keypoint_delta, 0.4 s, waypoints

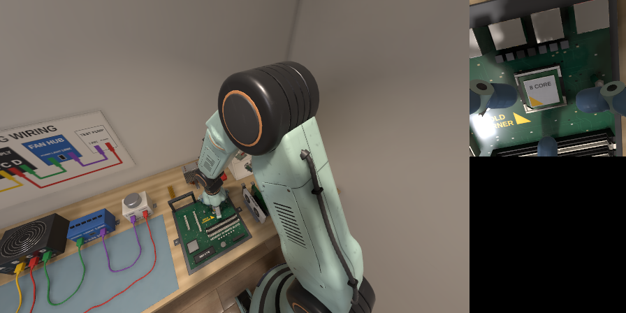R -81 650 342, 1 100 6, 97 0 -23, 52, tips 0 -36 136, 27 18 135, -29 17 135. Base. Camera 696, 0 70 71, 100 0 0

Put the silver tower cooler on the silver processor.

R500475501505501499496501501t500502499i502499500m500501500 B500500500
